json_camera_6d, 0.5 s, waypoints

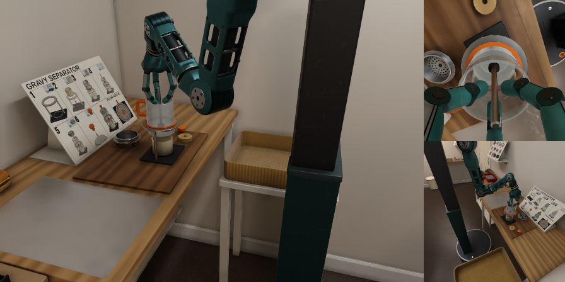R -168 -137 1133, 0 91 43, 30 41 -86, 19, tips 0 -17 152, 16 9 153, -15 9 153. Base. Camera 589, 1 -90 -44
{"arm": {"position": [-0.168, -0.137, 1.133], "rotation": [0.954, -0.128, 0.272, 0.301, 0.405, -0.863], "gripper": 0.019, "thumb": [0.000, -0.017, 0.152], "index": [0.016, 0.009, 0.153], "middle": [-0.015, 0.009, 0.153]}, "base": [0.000, 0.000, 0.000]}

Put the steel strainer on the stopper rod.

{"arm": {"position": [-0.170, -0.184, 1.113], "rotation": [0.954, -0.128, 0.272, 0.301, 0.405, -0.863], "gripper": 0.059, "thumb": [0.000, -0.040, 0.152], "index": [0.035, 0.020, 0.153], "middle": [-0.034, 0.020, 0.153]}, "base": [-0.001, 0.000, 0.000]}
